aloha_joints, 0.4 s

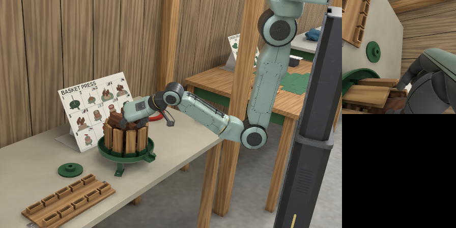R joints -16 -3 122 -17 -69 -35, 576 63 217, 39 -51 -77, 80 60 1, 27, tips 20 24 148, 20 87 150, 8 54 76, -13 52 68. Torso joints 749. Base. Camera -31 1373 930, 29 -86 -41, -93 -35 8
[-0.287, -0.061, 2.131, -0.289, -1.196, -0.615, 0.24, 0.020, 0.024, 0.148, 0.020, 0.087, 0.150, 0.008, 0.054, 0.076, -0.013, 0.052, 0.068, 0.749, 0.000, 0.000, 0.000]

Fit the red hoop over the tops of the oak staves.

[-0.287, -0.056, 2.136, -0.288, -1.208, -0.618, 0.23, 0.020, 0.025, 0.148, 0.020, 0.088, 0.150, 0.008, 0.053, 0.086, -0.013, 0.050, 0.077, 0.748, 0.000, 0.000, 0.000]
